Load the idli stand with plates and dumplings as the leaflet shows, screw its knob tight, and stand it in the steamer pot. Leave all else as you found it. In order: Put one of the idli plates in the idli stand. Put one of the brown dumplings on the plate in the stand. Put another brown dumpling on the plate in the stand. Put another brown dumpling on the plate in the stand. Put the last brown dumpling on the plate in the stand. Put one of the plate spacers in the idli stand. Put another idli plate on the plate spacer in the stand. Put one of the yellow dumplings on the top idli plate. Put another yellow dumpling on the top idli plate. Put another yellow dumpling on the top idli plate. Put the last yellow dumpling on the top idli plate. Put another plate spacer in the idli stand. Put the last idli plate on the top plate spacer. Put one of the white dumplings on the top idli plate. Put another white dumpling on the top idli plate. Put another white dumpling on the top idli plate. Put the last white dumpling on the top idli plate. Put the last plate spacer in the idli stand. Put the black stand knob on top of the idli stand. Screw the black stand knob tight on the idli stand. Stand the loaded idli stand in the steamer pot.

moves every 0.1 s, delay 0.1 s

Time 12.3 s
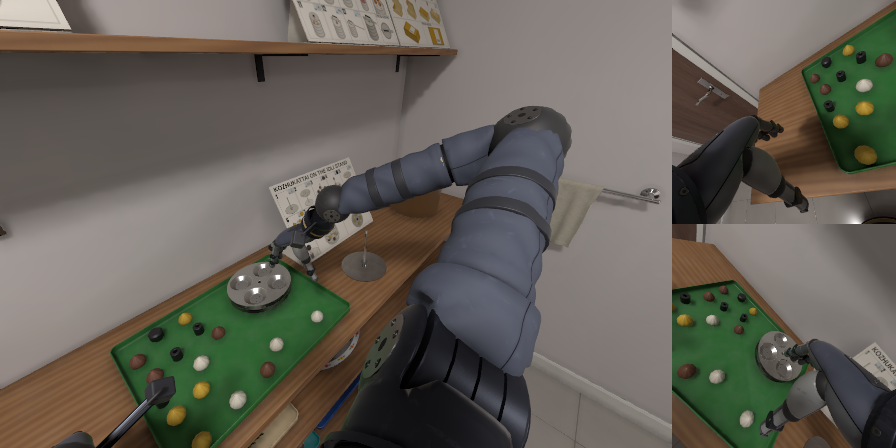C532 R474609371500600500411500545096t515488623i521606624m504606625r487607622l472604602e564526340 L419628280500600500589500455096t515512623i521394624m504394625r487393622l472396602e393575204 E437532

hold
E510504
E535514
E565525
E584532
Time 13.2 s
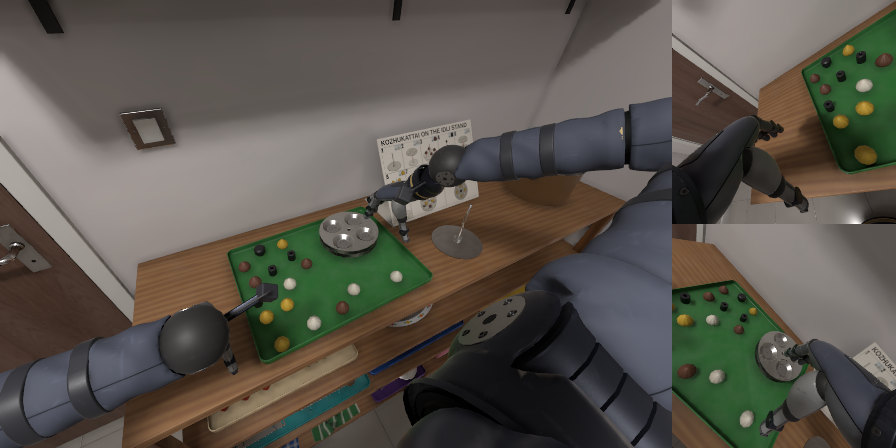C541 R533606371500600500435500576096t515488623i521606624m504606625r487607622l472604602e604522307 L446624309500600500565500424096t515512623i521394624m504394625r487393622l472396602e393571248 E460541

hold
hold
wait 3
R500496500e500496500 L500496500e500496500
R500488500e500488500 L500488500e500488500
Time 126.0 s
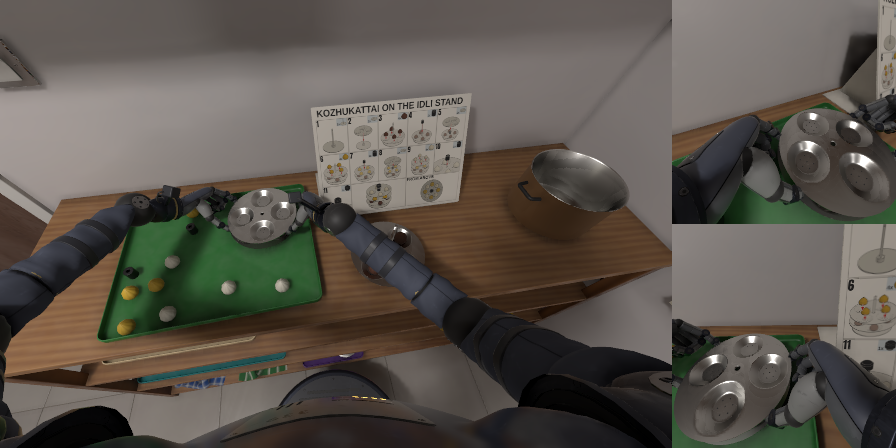C555 R469648359436577504506500600053t514501624i515593625m506544574r490540566l478539560e559621279 L426648362564577496494500400052t513499624i514407625m506456574r491459566l479461560e379589265 E497555

R499490499 L502490500
Ri501499501 Li501501500
Rt502501500i501498501 Lt503499501
hold
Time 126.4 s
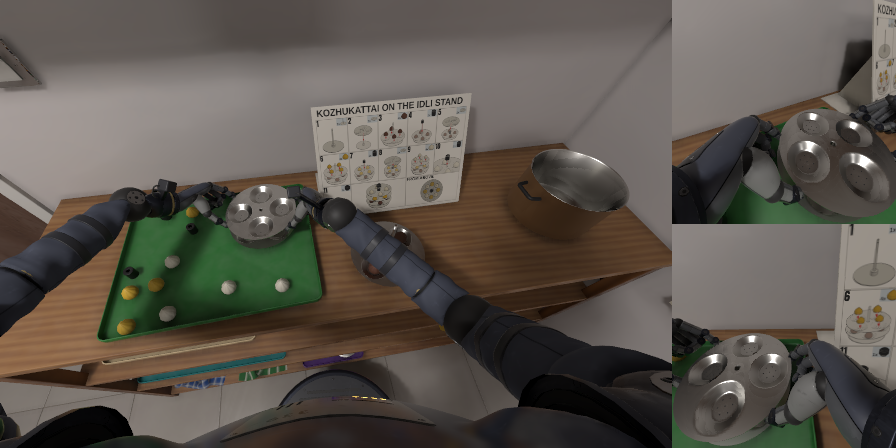C555 R469646359436577504506500600053t514501625i515594625m506544574r490540566l478539560e559621280 L426646362564577496494500400052t514499624i514408625m506456574r491459566l479461560e378588265 E497555

R500498499t502500500 L503499499t504498501
R504494497t501500500m500500499r500500499l501500499 L507495498
R510489495 L513490496i502500500
R516484493 L520484494t503498500
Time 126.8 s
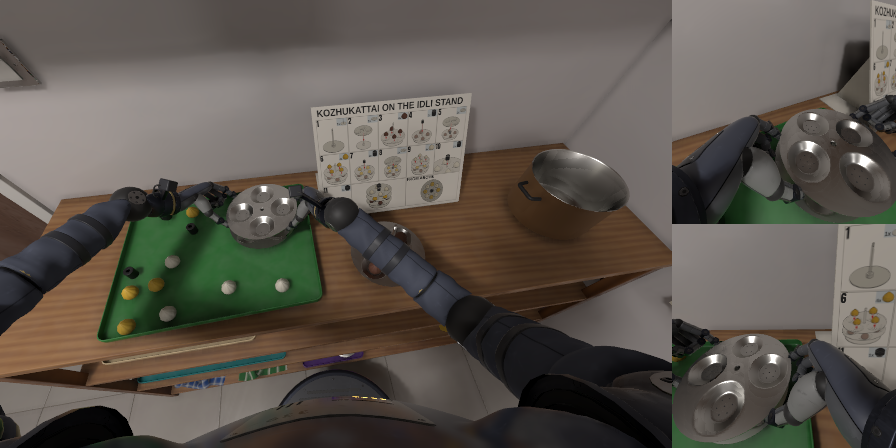C555 R471644359436577504506500600053t514501624i515593625m506544573r490540565l479539559e560621280 L428644361564577496494500400052t515499625i515408625m506456574r491459566l479461560e378588264 E497555

R522481492m500500499r500500499 L525480492
R527477490 L530476490t503498500
R531473488 L533473489
R534470487 L536471488
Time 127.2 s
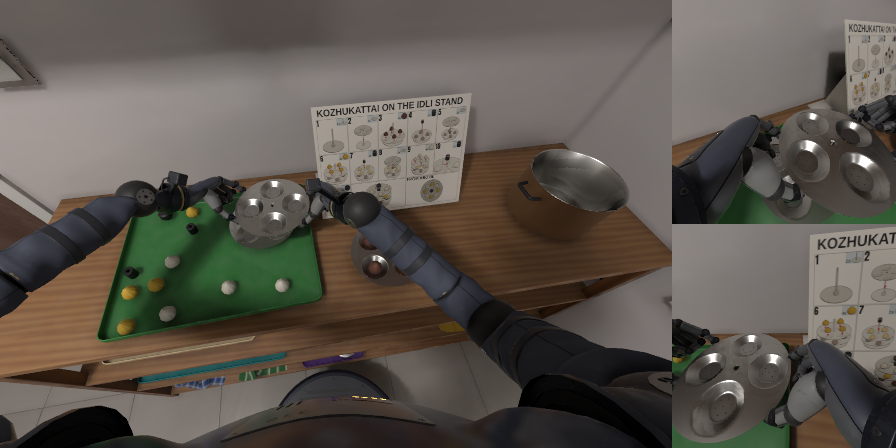C555 R483634355436577504507500600053t514501624i515593626m506544572r490540564l479539559e572621278 L441634357564577496494500400051t516498625i516407625m506456574r491459566l479461560e374582264 E497555

R536469487e535491497 L537469488t502499500i500501501
R537470486e536489497 L539470487
R538471486e536488494 L540472487
R540476485e537487490 L542476486i500502500
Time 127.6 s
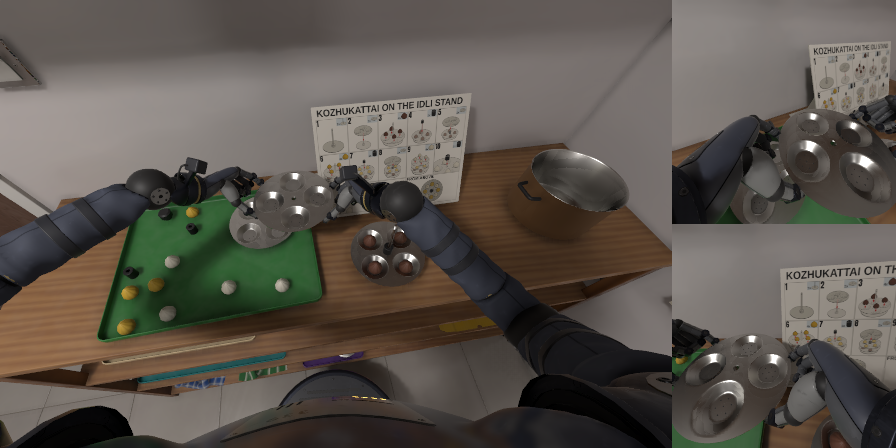C555 R497623350436577504507500600053t514501624i515593626m506544572r490540564l479539559e583618276 L455623352564577496494500400051t516498624i515407626m506456574r491459566l479461560e374579266 E497555

R542480485e540485486 L544480486
R544486484 L546486485t501499500
R546490483 L547490485
R546495483 L547495485
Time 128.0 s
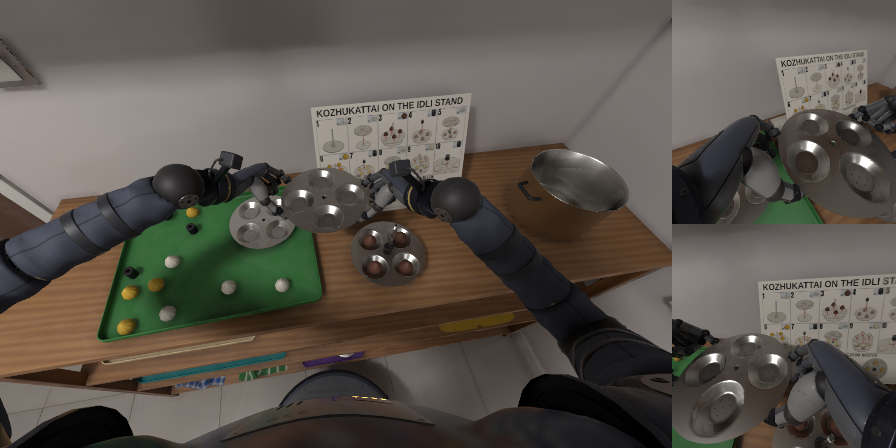C555 R519615343436577504507500600052t514501624i515593626m506544572r490540564l479539559e605609267 L477614345564577496494500400051t515499624i515408626m506456574r491459566l479461560e380583273 E497555

R545498484 L547499485t501499500
R543500485 L544501485i500500499e526518518
R539501485 L540502486e526516516
R534502487 L535503488e525515513
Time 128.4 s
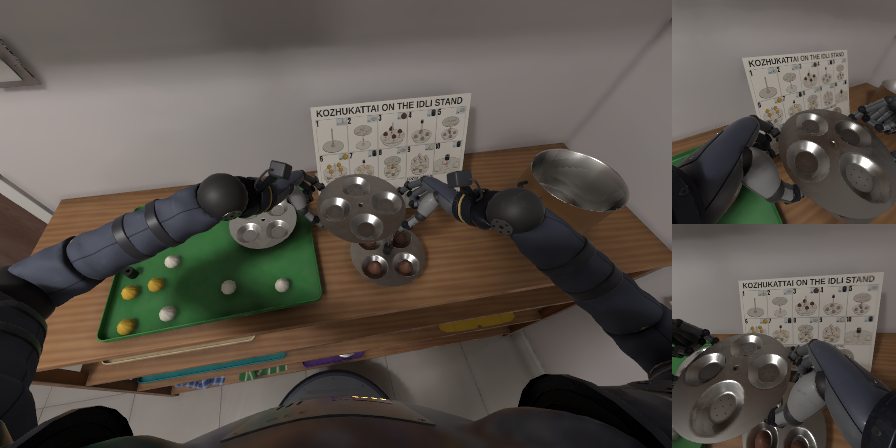C555 R538615336436576504506500600052t514501624i515592626m506544572r490540564l479539559e622597252 L496614339564577496494500400051t515499624i515409625m506456574r491459566l479461560e391591281 E497555

R529503489 L531505490i500499500e524514511
R525504490 L526505491i500499501
R521505492 L521505493
R516505494 L516505494
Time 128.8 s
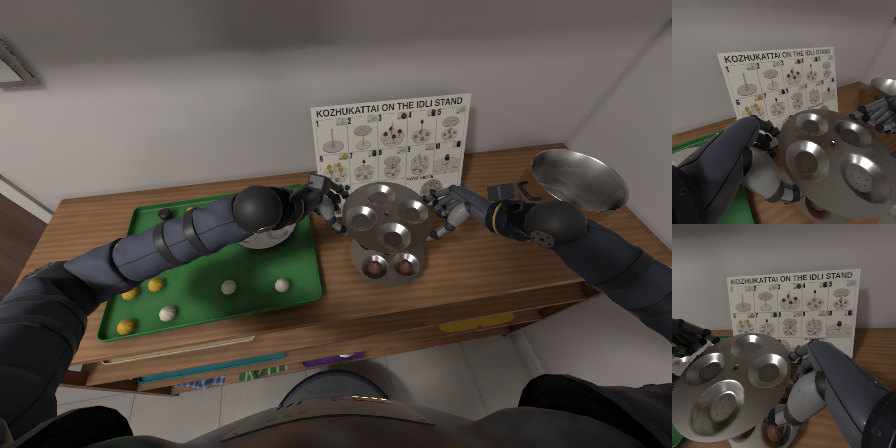C555 R550617332436576504506500600052t515501624i515592626m506544572r490540564l479539559e631584243 L508617335564577496494500400052t515499624i515407625m506456574r491459566l479461560e400597284 E497555

R511504495 L512504496
R505502497 L507502498i501501500
R501500499
Lt502499501
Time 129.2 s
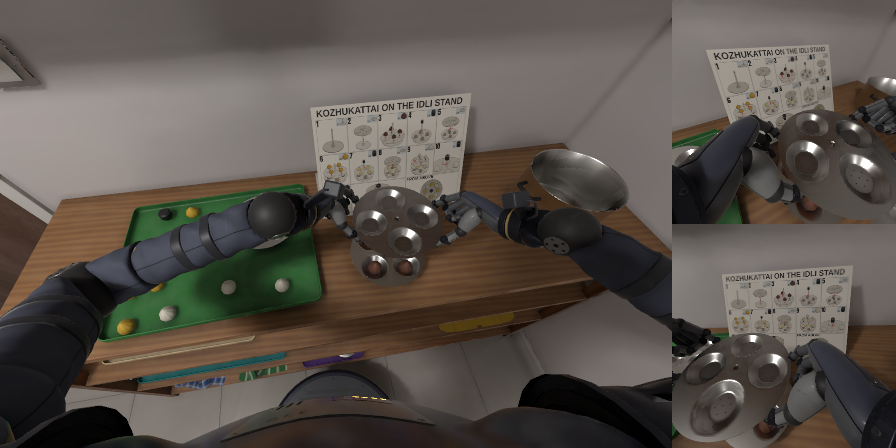C555 R553618331436576504506500600052t515501624i515592626m506544572r490540564l479539559e632580241 L511618334564577496494500400051t515499624i515408625m506456574r491459566l479461560e403599285 E497555

hold
R499500500 L500501500t502499501
R500504501 L501505500
R501508501 L501508500
R500509501 L501508500500499500500t501500500i500501500
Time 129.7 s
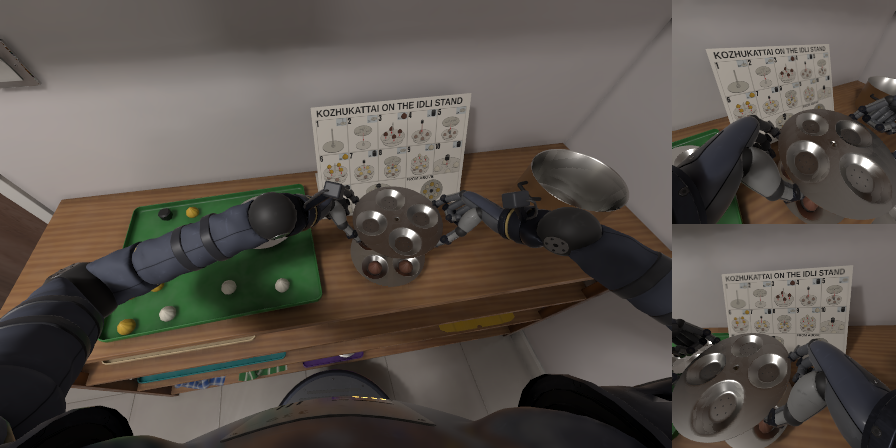C555 R553619332436577504506500600052t515501624i515592626m506544572r490540564l479539559e632581241 L511619334564577496494500400052t515499625i515408625m506456574r491459566l479461560e404600284 E497555

R500507500 L501507500m500500499r500500499l500500499
R500505500 L501506500
R499505500 L500505500t500499500
R499503500i500499500 L500503500m500500499
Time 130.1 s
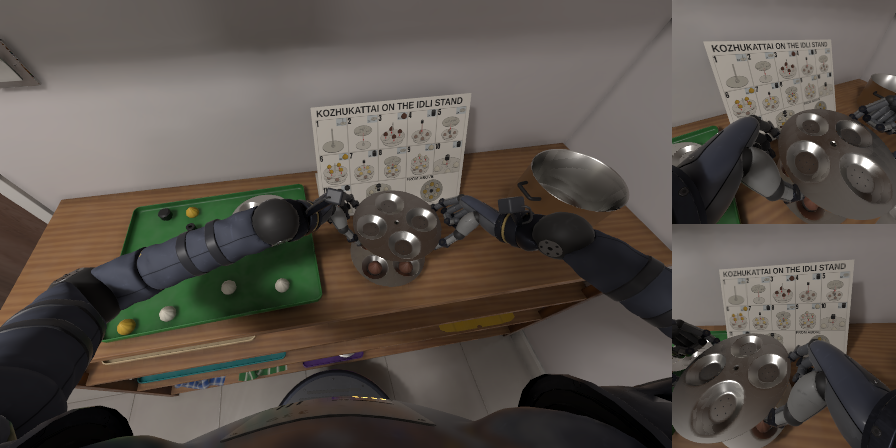C555 R554622332436576504506500600052t515501624i515592626m506544572r490540564l479539559e631582241 L511622334564577496495500400052t515500625i515409625m506456573r491460565l479461559e404601283 E497555

hold
Lr499500499
hold
R500501499i501499500 L500501500
R499506499i501500500 L500506500t501500500
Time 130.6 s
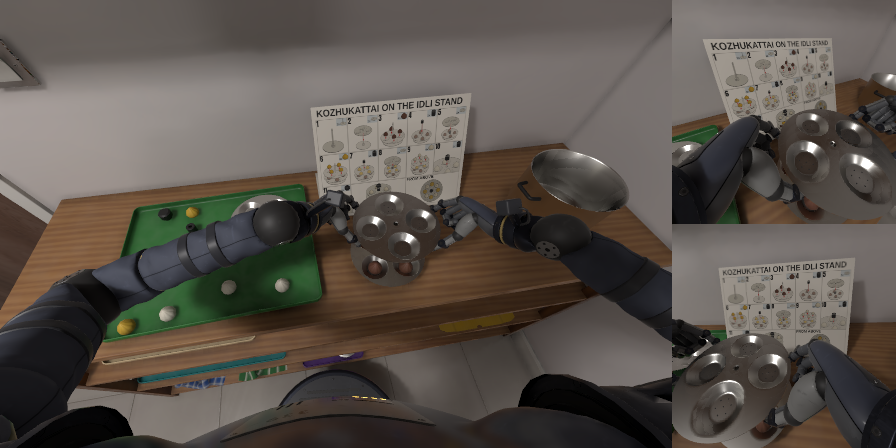C555 R553623332436576504506500600052t514501624i514592626m506544572r490540564l479539559e631583241 L511623334564577496495500400052t514500625i515409625m506456572r490460564l478461559e404601283 E497555

R499513500t501499500i501501500m500500501r500500501 L500512500t501501500i500498500m500500501r500500501
R499519500t500498500i500502500m500500502r500500502l500500501 L500519500t501501500i500497500m500500502r500500502l500500501
R500523500i500502500 L500523499t501501500i500497500e500506493
R500525500t501498500 L500525499i501498500
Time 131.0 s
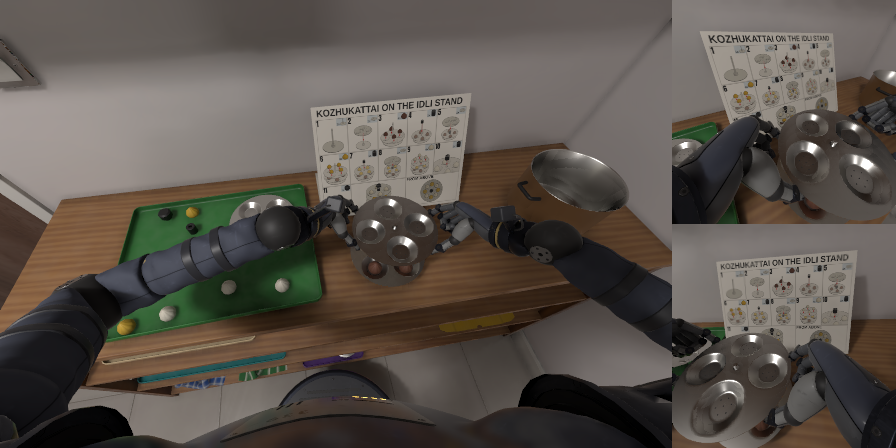C555 R553628332436576504506500600054t514500624i515594625m506544573r490540565l479539559e630586240 L511628334564577496495500400054t514500624i514407625m506456573r490460565l478461559e404603281 E497555

R500525500i501501500 L500525500t502501500
R500522499 L500523500i501499500
R500519499 L500519500
R499515500t501500500 L500515499
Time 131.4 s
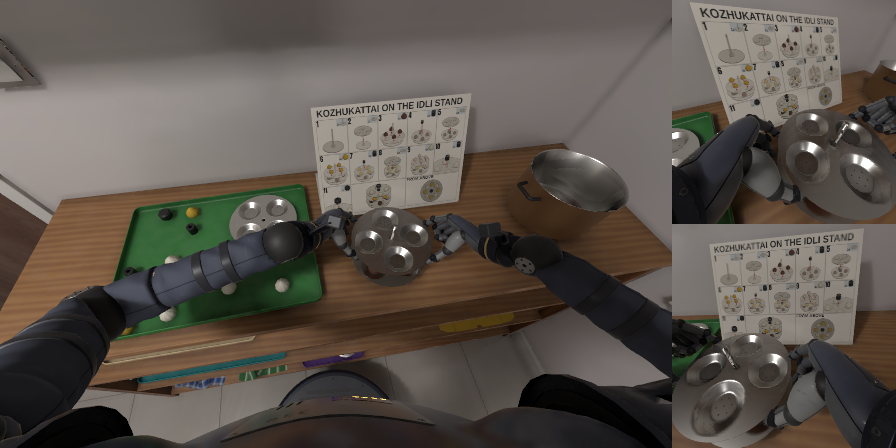C555 R554639332436576504506500600056t515498624i515595625m506544574r490540566l479539559e627591239 L511639334564577496495500400055t514501624i515405625m506456574r490460566l478461560e405607278 E497555

R501512500 L499511499
R507506500 L493507500
R513503499t501501500 L486503501t502500500
R517501499 L483501501t501500500
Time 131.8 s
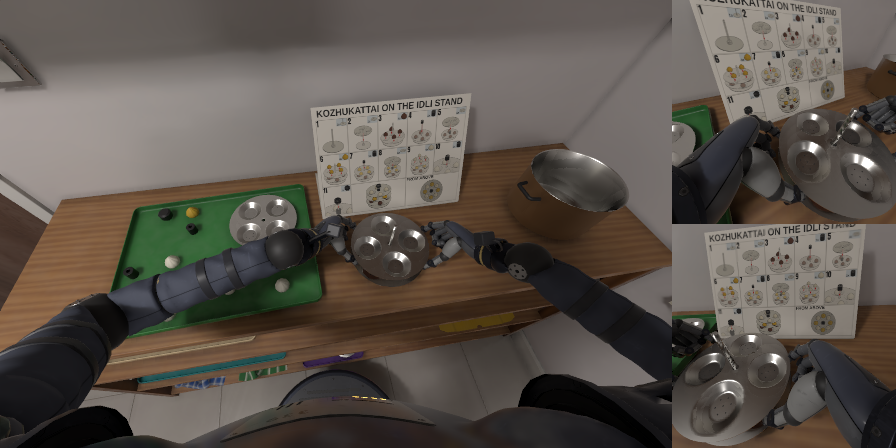C555 R555644332436576504506500600056t515498624i515595625m506544574r490540566l479539559e627590239 L509644334564577496495500400056t516502624i515405625m506456574r490460566l478461560e403608275 E497555

R517500498 L483500501t499500500i499501500e485491498
R513494499 L486494501
R509488500 L490488501
R507486499t499500500 L493486500
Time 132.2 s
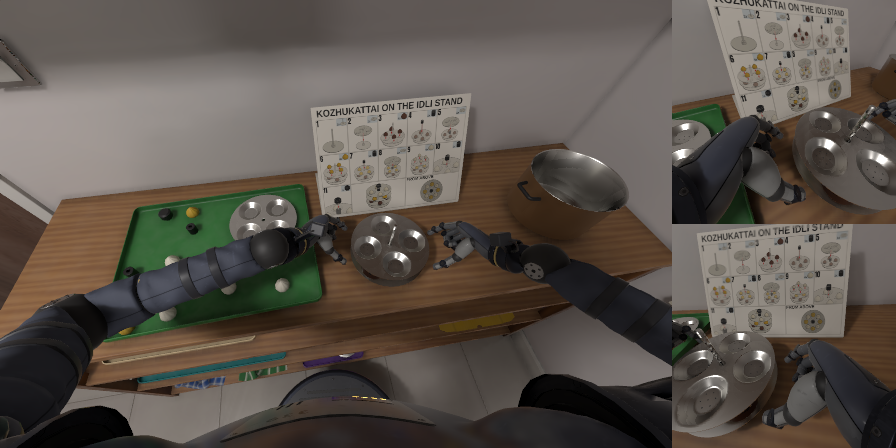C555 R562643331436577504506500600055t516499624i515595625m506544574r490540566l479539559e631584239 L503643335564577496495500400056t515502624i515405625m506456574r490460566l478461560e399605275 E497555

R506488499 L494488500
R503493500 L497493500
hold
hold
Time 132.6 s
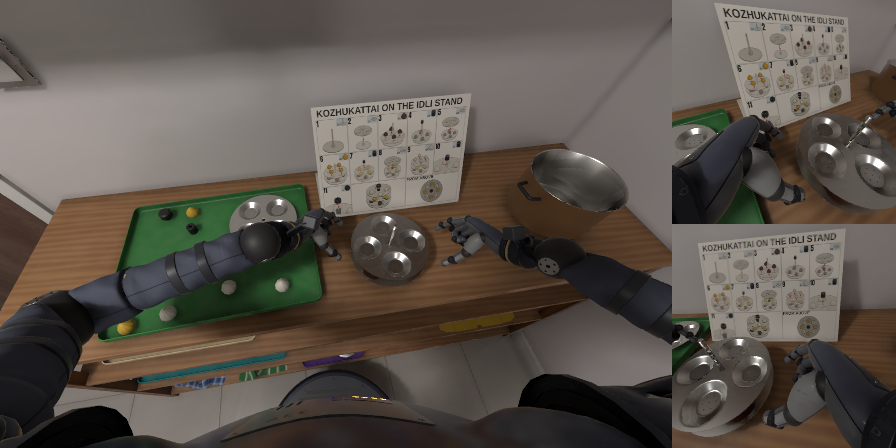C555 R564639331436577504506500600055t515499624i515595625m506544574r490540566l479539559e633577240 L501639335564577497495500400056t515502624i515405625m506456574r490460566l478461560e396602275 E497555

hold
hold
Le504511491
Le510522482
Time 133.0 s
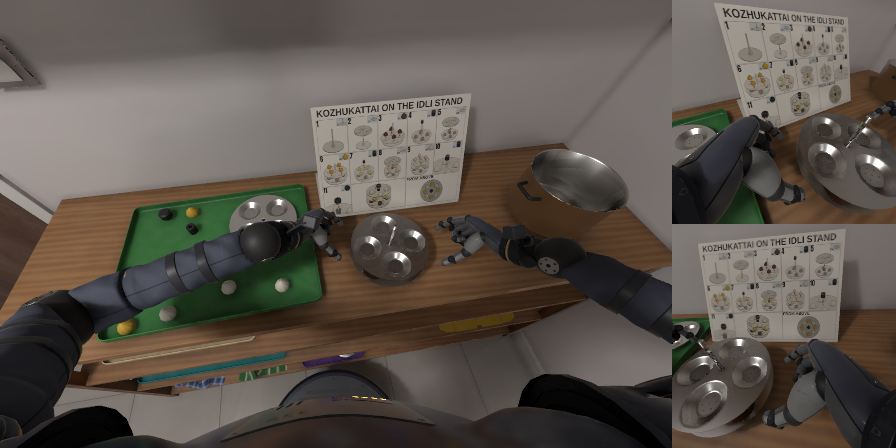C555 R564639331436577504506500600055t515499624i515595625m506544574r490540566l479539559e633577240 L501639335564577496495500400056t515502624i515405625m506456574r490460566l478461560e396602275 E497555

Le515527478
Le518527477
Le521526476
Le524525476
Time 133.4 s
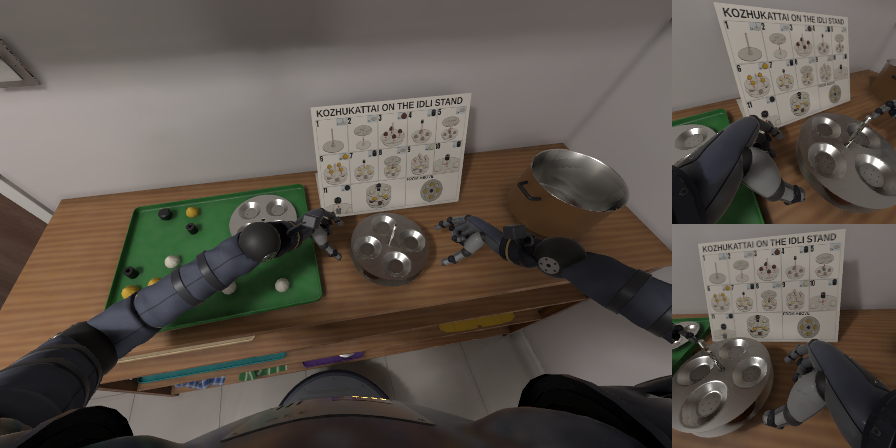C555 R564638331436577504506500600055t515499624i515595625m506544574r490540566l479539559e633577240 L501638335564577496495499400056t515502624i515405625m506456574r490460566l478461560e402613266 E497555

L500500500e527524476
Le530523476
Le534521476
Le530515481
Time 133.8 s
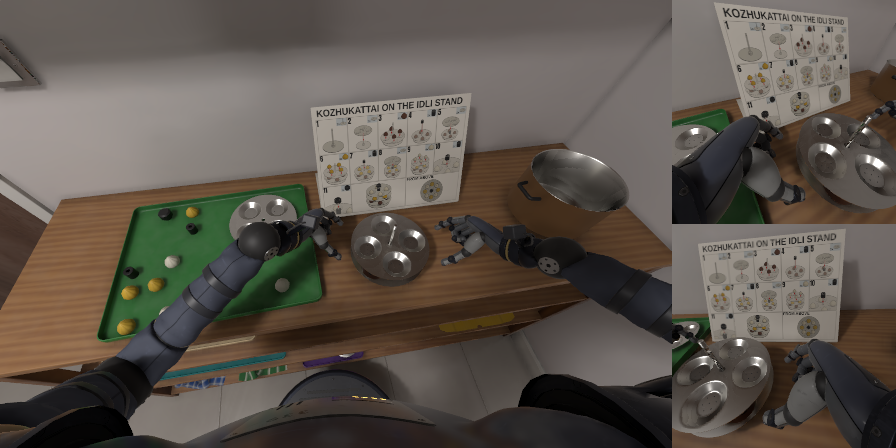C555 R564638331436577504506500600055t515499624i515595625m506544574r490540566l479539559e633577240 L501638335564576496495499400056t515502624i515405625m506456574r490460566l478461560e414623256 E497555

hold
hold
hold
hold
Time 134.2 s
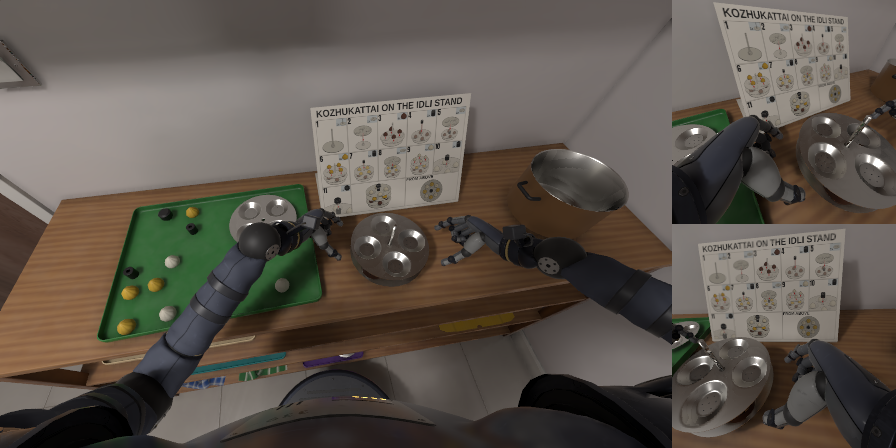C555 R564639331436577504506500600055t515499624i515595625m506544574r490540566l479539559e633577240 L501639335564577496495500400056t515502624i515405625m506456574r490460566l478461560e421627251 E497555

Re497509494
Re491523487
Re486531483
Re483534483
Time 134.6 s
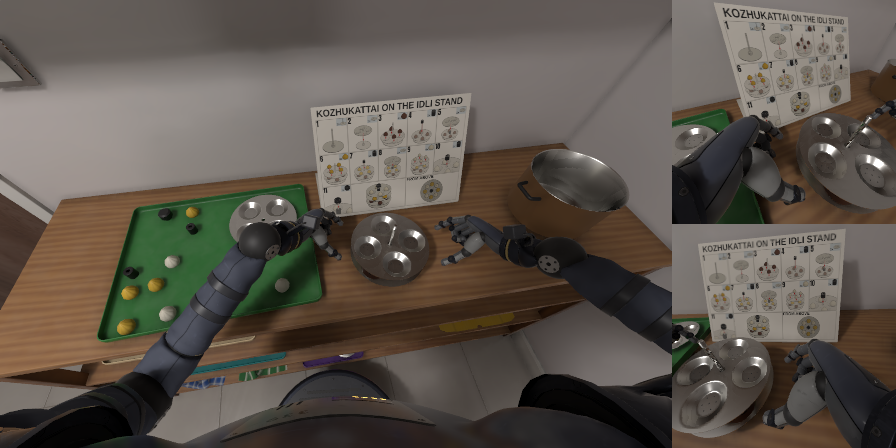C555 R564638331436576504506500600055t515499624i515595625m506544574r490540566l479539560e630586235 L501639335564577496495500400056t515502624i515405625m506456574r490460566l478461560e421627251 E497555

Re479535484
Re476536486
Re473535488
Re470535490
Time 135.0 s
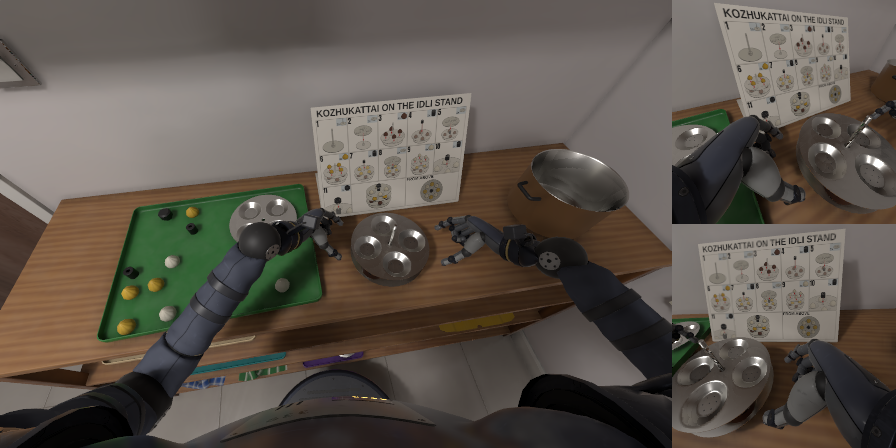C555 R564638331436576504506500600055t515499624i515595625m506544574r490540566l479539559e623597230 L501638335564577496495500400056t515502624i515405625m506456574r490460566l478461560e421627251 E497555

Re468533493
Re466532496
Re469526498
hold
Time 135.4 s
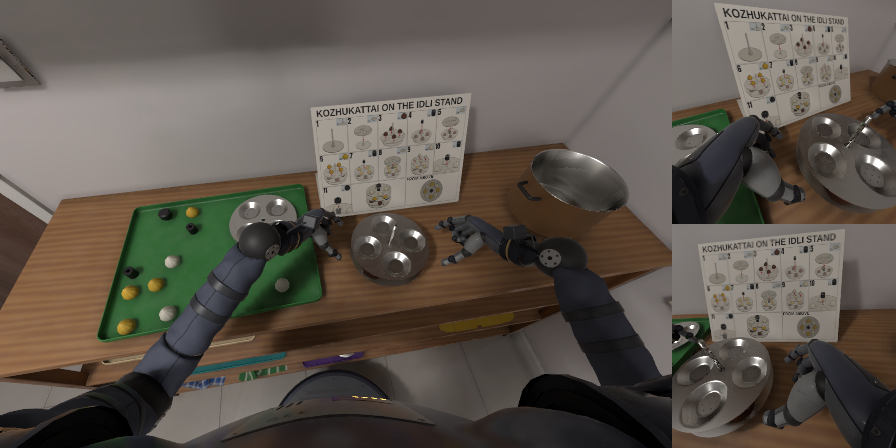C555 R564638331435576504506500600055t515499624i515595625m506544574r490540566l479539559e605615227 L501639335564577496495500400056t515502624i515405625m506456574r490460566l478461560e422627251 E497555

hold
hold
R510495503500496498500t500503500i499497500e507496507 L488501497500501502500t500493500i500507500
R520490506500492497500t501510501i500490501m500500498r500500498l500500499 L474501494500502503500t500488500i500512500
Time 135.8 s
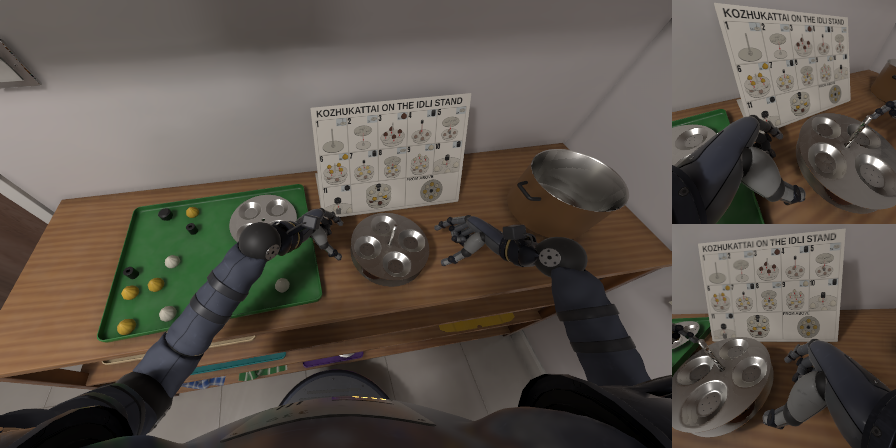C555 R566638332437577502503500600054t515500624i515595625m506544574r490540566l479539560e606615228 L499639334563577496494500400053t515500625i515407625m506456574r490460566l478461560e419627251 E497555

R526486508500489496500t500504501i500496501m500499500r500500499l500499500 L463501492501502504500t500489500i500512500
R529485508500487496500t500498500i500501500m500500501r499500500l500500501 L457502491501502506500i501500500
R531484509501486495500m500500501r500500501l500500501 L454502490500503507500t500489499i501511499m500500499r500500499l501500499
R531484509501485495500 L452502489500504507500t500499500i500504500m500501500r501500500l501500500
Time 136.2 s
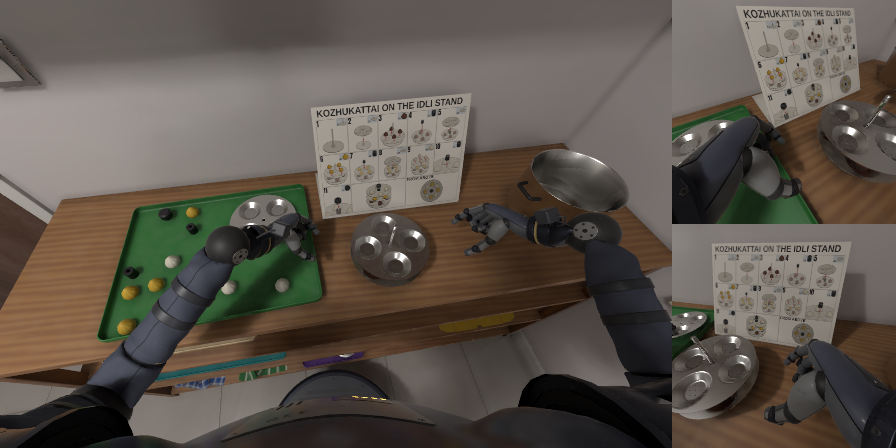C555 R579632335442581491485500599051t515502625i515592626m506544574r490540566l479539560e615607237 L481640330556582495491500400035t515487624i515418625m506456574r490460566l478461559e405622246 E497555

R529484508501485495500 L451503489501504508500t500501500i500502500m500500501
R528485508501486495500 L451503490501503508500t500501500i500498500m500500501
R525487507501488496500 L452502489501503508500t500498500
R523488506501490497500 L452502489501504508500r499500500e469474483
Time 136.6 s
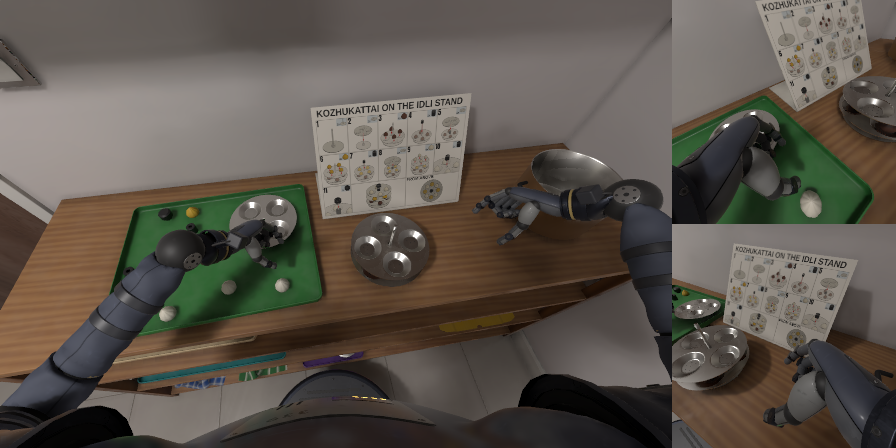C555 R591625338451585481464500593052t515501625i515592626m506544574r490540566l479539560e621599248 L458641325546589494486500401032t515486624i515421625m506457575r491460566l479461559e388611238 E497555

R519490505501493498500 L452502489501504509500e471471483
R515492504501495498500 L452502489501504509500
R508496502 L452503489501504509500
L452503489501504509500
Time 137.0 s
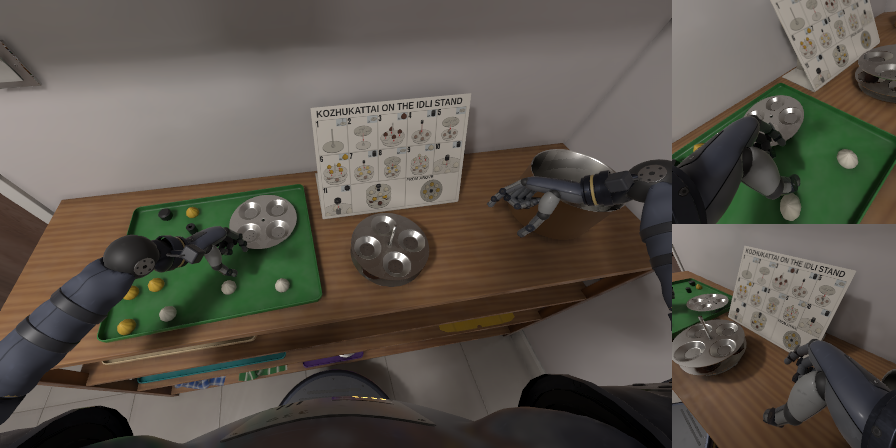C555 R598622340455587479456500590052t515501625i515592626m506544574r490540566l479539560e623596252 L439642321534594493480500402031t515485624i515421625m506457575r490460566l479461559e378601232 E497555

R500500500 L452503489502504509500
L452503489502504509500
L452502489502503508500
L452502489502503508500
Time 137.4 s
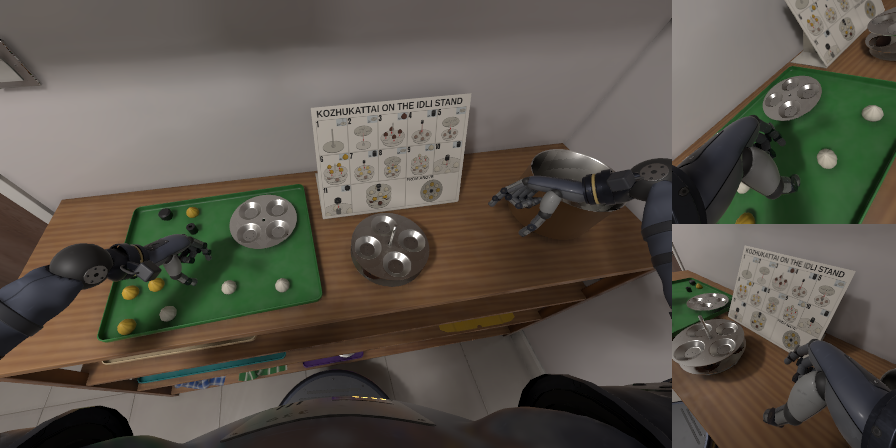C555 R598622340455587478456500590052t515501625i515592626m506544574r490540566l479539560e623596252 L414644316520598495474500403031t515485624i515421625m506457575r490460566l479461559e365577225 E497555

L456503490502503507500e488455496
L459503491502503507500e496478490
L459502490501503507500e502498481
L457503489501503506500e505508476
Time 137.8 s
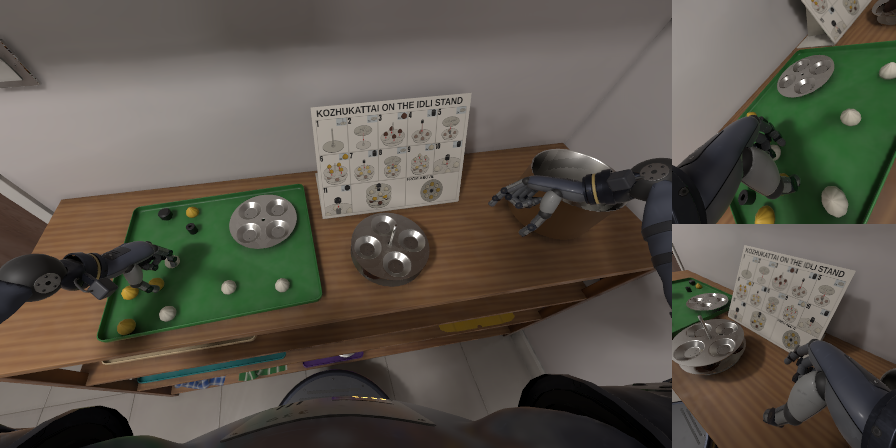C555 R598622340455587478456500590052t515501625i515592626m506544574r490540566l479539560e623595252 L395644311509600497470500405031t515485624i515421625m506457575r490460566l479461559e363565219 E497555

L459502490502503506500e506510479
L464502491502502505500e506509483
L471502493501501504500
L478502495500501503500
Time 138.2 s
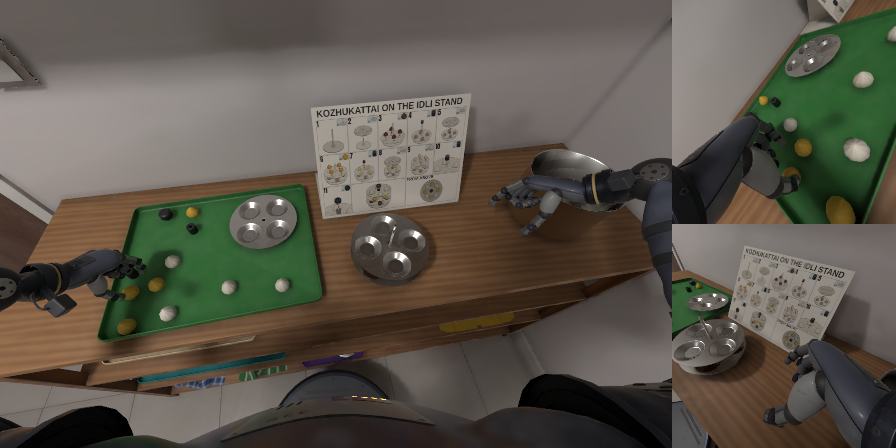C555 R598622340455587479456500590052t515501625i515592626m506544574r490540566l479539560e623596252 L380646308502600500467501406031t515485624i515421625m506457575r490460566l479461559e365569213 E497555

L486501497500501502500
hold
hold
L500501500
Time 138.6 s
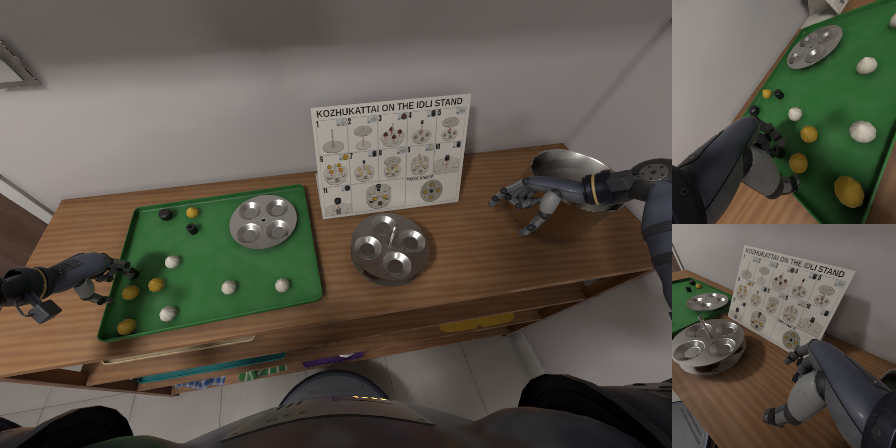C555 R598622340455587478456500590052t515501625i515592626m506544574r490540566l479539560e623596252 L375646307500600500466500406031t515485624i515421625m506457575r490460566l479461559e366571211 E497555

L500508501t500495500i500505500
L500514501
L500517500i500505500
L500517500t500496500i500504500
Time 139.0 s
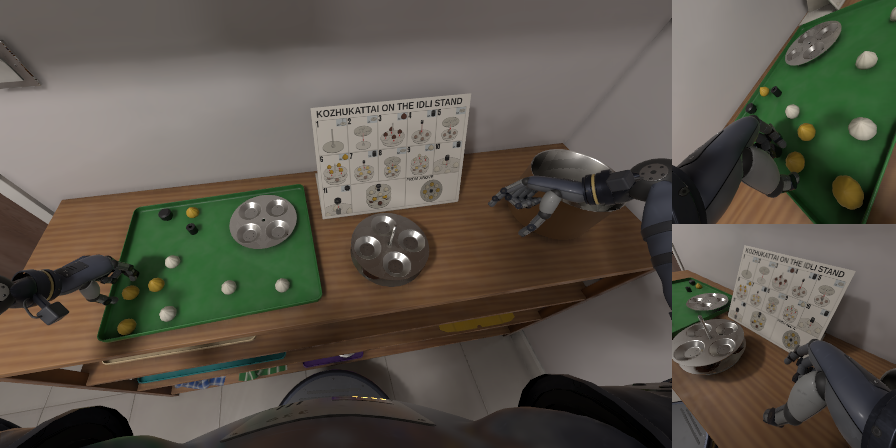C555 R598622340455587478456500590052t515501625i515592626m506544574r490540566l479539560e623596252 L375650307500600500466500406025t515481624i515425625m506457575r490460566l479461559e366571212 E497555

L501513500t500496500i500504500
L500508500t500496500i500504500e499500503
L500504500t500496500i500504500e499499502
Lt500496500i500504500e499498502
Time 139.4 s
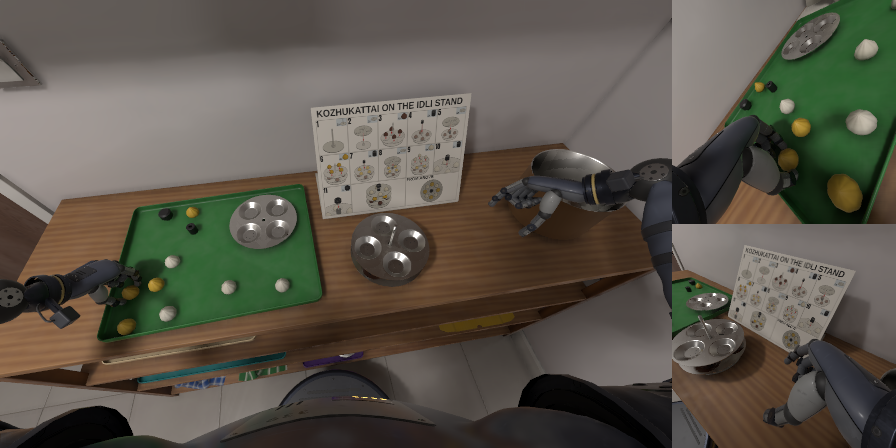C555 R598622340455587478456500590052t515501625i515592626m506544574r490540566l479539560e623595252 L375655307500600500466500406019t515477625i515430625m506457575r490460566l479461559e365572215 E497555

Lt500498500i500502500m500500499
Lt500494499i500505499m500500497r500500498l500500498
Li500506498r500500497
Lt501492498i501508498m500500497r500500497l501500497
Li501507499m500500497r500500497e501503498
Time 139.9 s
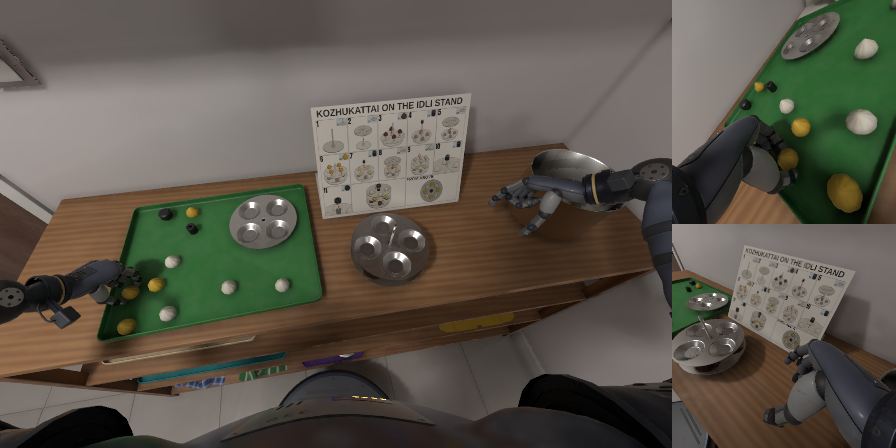C555 R598622340455587478456500590052t515501625i515592626m506544574r490540566l479539560e623595252 L375655307500600500466500406017t515476625i515431625m506456572r490460564l479461558e365571215 E497555

Lm500500497r500500497l501500498e506515492
Lt500493499m500500497r500500497l500500498e512528488
Lm500500497r500500497l500500498e516534488
Le519535490
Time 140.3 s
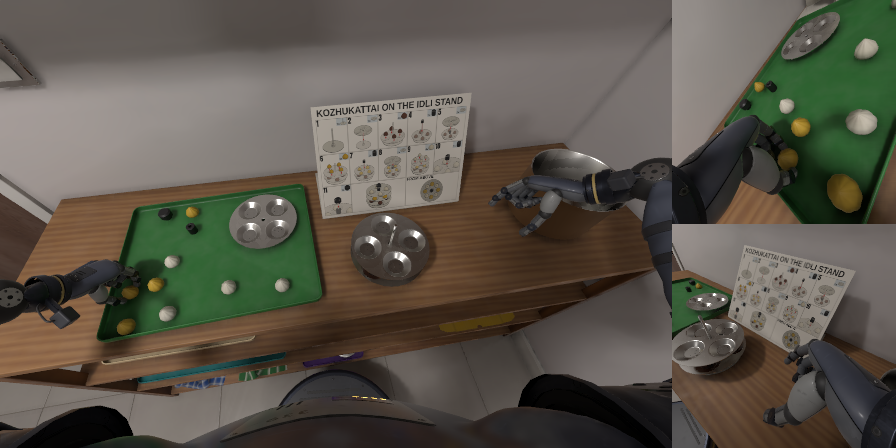C555 R598622340455587478456500590052t515501625i515592626m506544574r490540566l479539560e623595252 L375655307500600500466500406015t515474624i515432625m506456568r490460561l479460555e368577212 E497555

Lm500500497r500499498l500499498e521535492
Le522535495
Le523535498
Lt501494499m500499499r500498499l500499499e522530501
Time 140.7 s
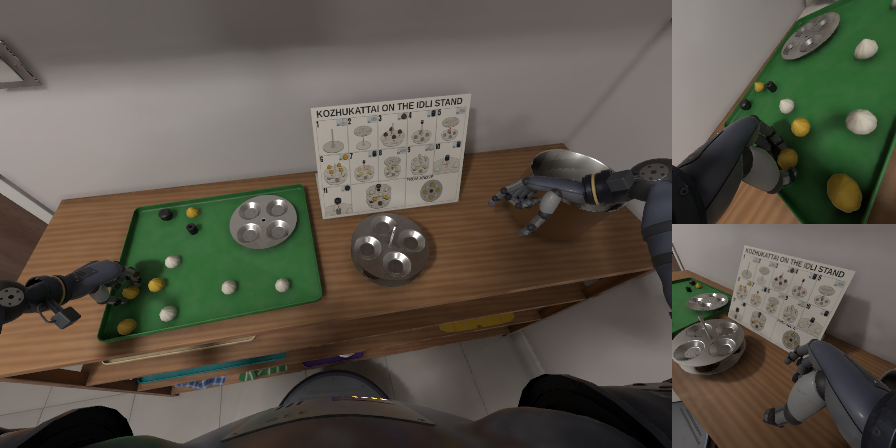C555 R598622340455587478456500590052t515501625i515592626m506544574r490540566l479539560e623596252 L375655307500600500466500406014t515474624i515432625m506456565r490459558l478459553e379597209 E497555

hold
hold
Lt501493499i500507499
hold
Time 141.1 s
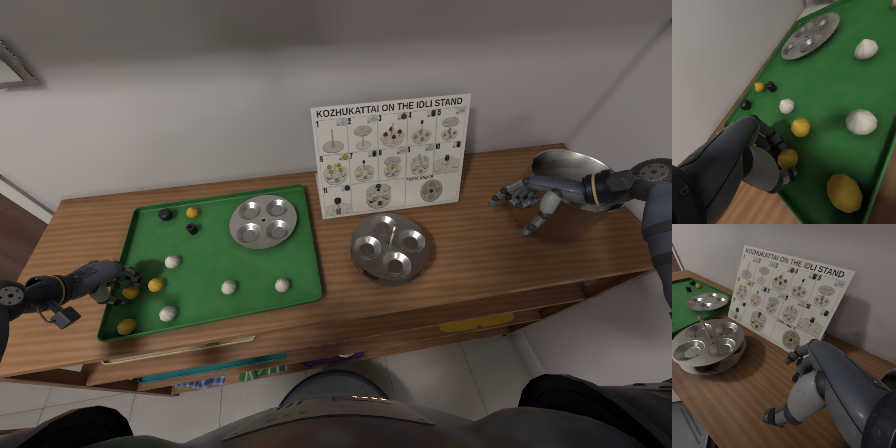C555 R598622340455587478456500590052t515501625i515592626m506544574r490540566l479539560e623596252 L375655307500600500466500406014t515474624i516432625m506455564r490458557l478459552e382601209 E497555

hold
L503490500
L506480500e498497497
L513471502
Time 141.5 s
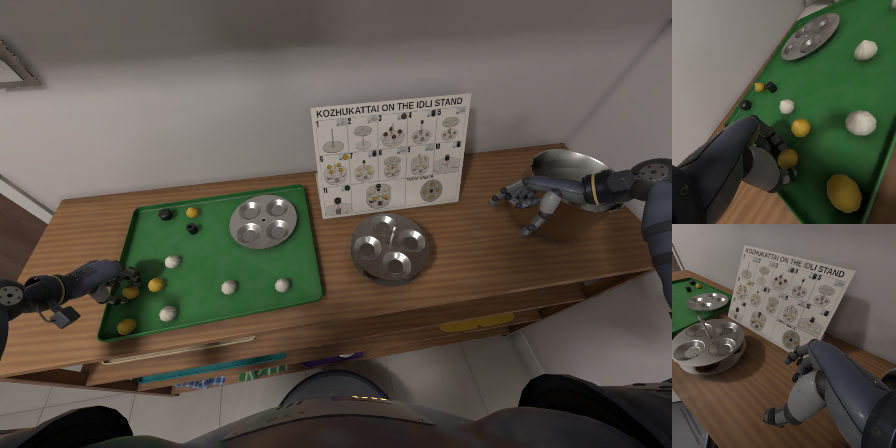C555 R598622340455587478456500590052t515501625i515592626m506544574r490540566l479539560e623596252 L376654307500600500466500406014t515473625i515433625m506455564r490458557l478459552e382600209 E497555

L522465504
L531464505t500492498i501508498
L538468506
L543474507500500500500
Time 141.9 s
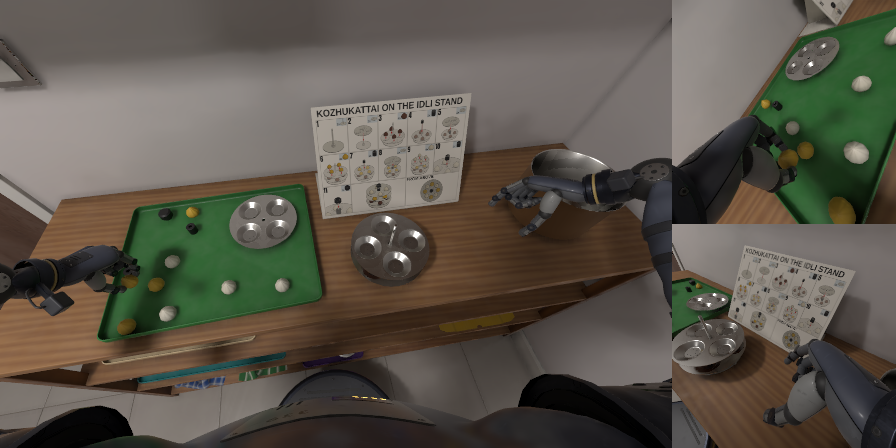C555 R598622340455587478456500590052t515501625i515592626m506544574r490540566l479539560e623595252 L385639309500600500466500406013t515473624i515433625m506455564r490458557l478459552e380598208 E497555

L546479507
L548483507
L549486508
L549489508e503511528
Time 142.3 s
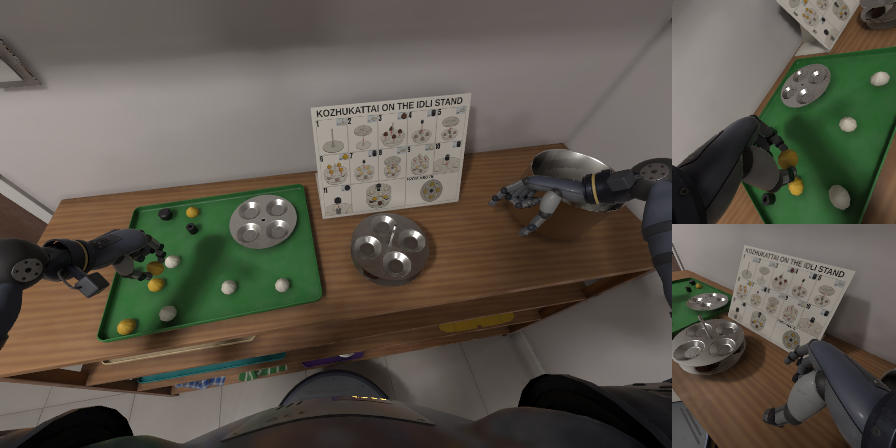C555 R598622340455587478456500590052t515501625i515592626m506544574r490540566l479539560e623595252 L405629312500600500466500406012t515472624i515434625m506455564r490458557l478459552e378598214 E497555

L550492508
L551494508
L551496508
L551498508
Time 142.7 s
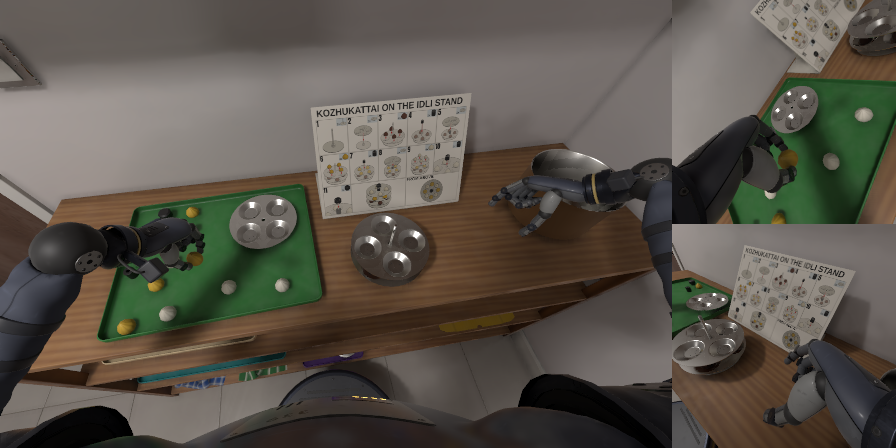C555 R598622340455587478456500590052t515501625i515592626m506544574r490540566l479539560e623595252 L427626315499600500466499406012t515472624i515434625m506455564r490458557l478459552e381604228 E497555

L551500508e532527537
L551501508
L551501508
L551502508
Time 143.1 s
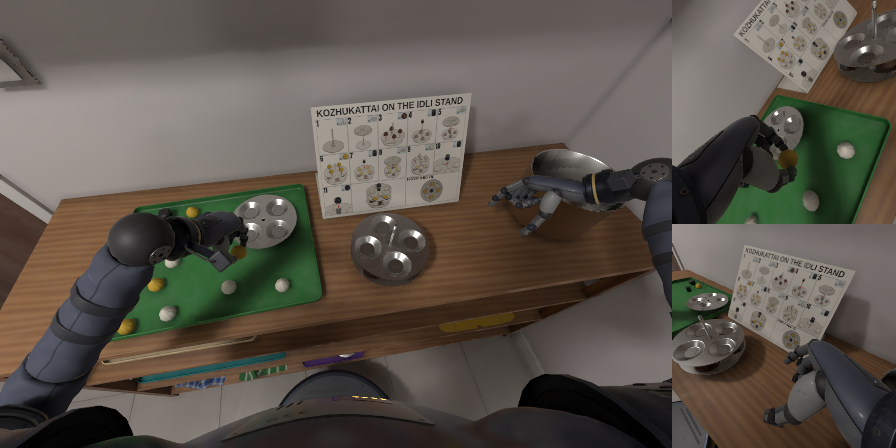C555 R598622340455587478456500590052t515501625i515592626m506544574r490540566l479539560e623595252 L450625319500600500466500406012t515472624i515434625m506455564r490458557l478459552e394615244 E497555

L551504508
L550505508
L550506508
L551507508
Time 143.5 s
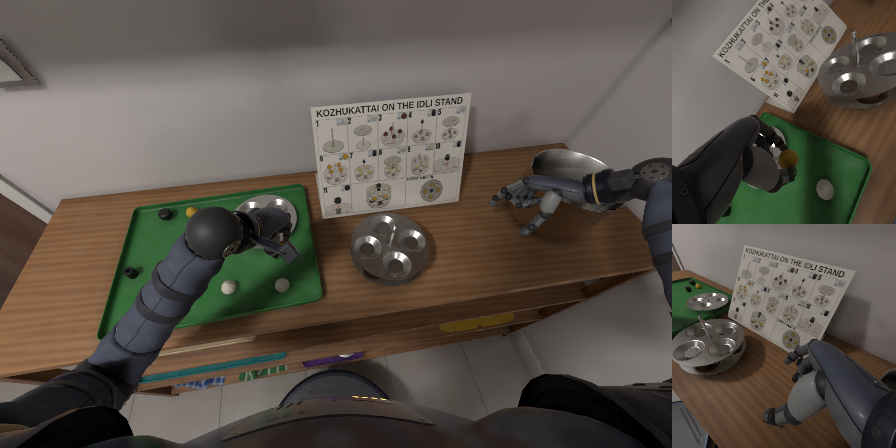C555 R598622340455587478456500590052t515501625i515592626m506544574r490540566l479539560e623595252 L473627323500600500466500406012t515472624i515434625m506455564r490458557l478459552e411621258 E497555

L551507508
L550507508e529496524
L550508507e519488531
L546509507e522490525
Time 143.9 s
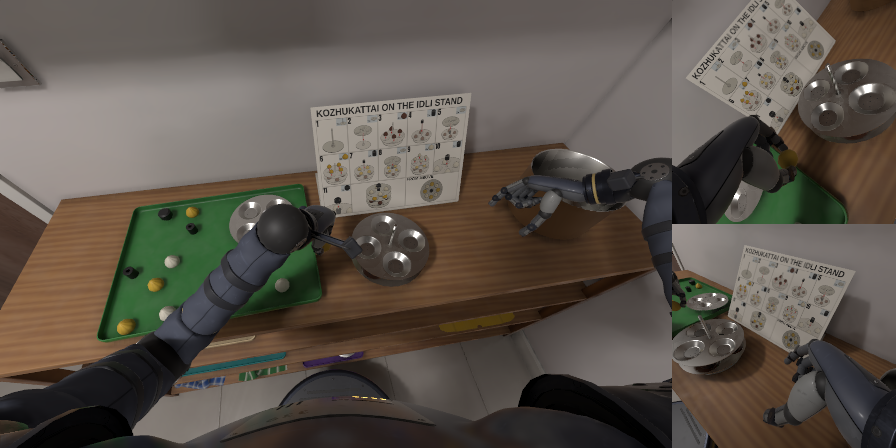C555 R598622340455587479456500590052t515501625i515592626m506544574r490540566l479539560e623595252 L498631327499600500466499406012t515472624i515434625m506455564r490458557l478459552e430621271 E497555

L542509507
L536510505
L528512503
L516513503
